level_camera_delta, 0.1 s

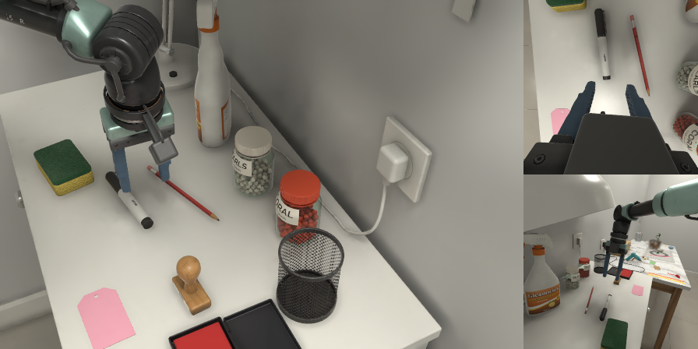R -157 538 575, -9 98 19, 91 0 42, 44. Camera 643, 1 68 73, 100 -1 0

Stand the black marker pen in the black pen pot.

R488531508504485502500
